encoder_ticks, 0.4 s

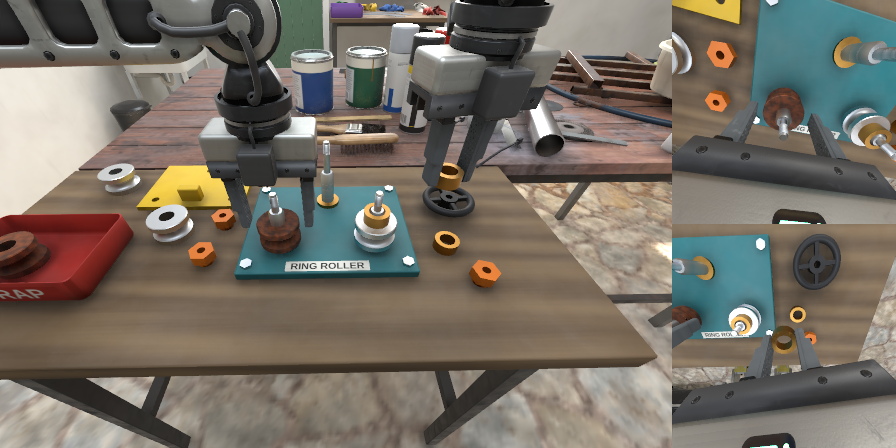R joints 116 37 -90 104 -66 99 -124, 394 -129 929, 0 0 -100, 21 -98 0, 31. L joints 112 29 -98 106 -70 88 -104, 391 76 863, 0 0 -100, 2 -100 0, 71. Torso joints 221. Base. Head 0 43. Camera 123 0 1099, 73 0 -68, 0 -100 0
3363,2470,1019,3232,1293,3179,643,31,3326,2380,937,3256,1249,3050,869,71,221,0,0,2048,2047,2538

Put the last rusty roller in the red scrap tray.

3364,2470,1020,3232,1293,3180,643,0,3296,2384,919,3275,1213,3020,879,71,221,0,0,2048,2047,2538
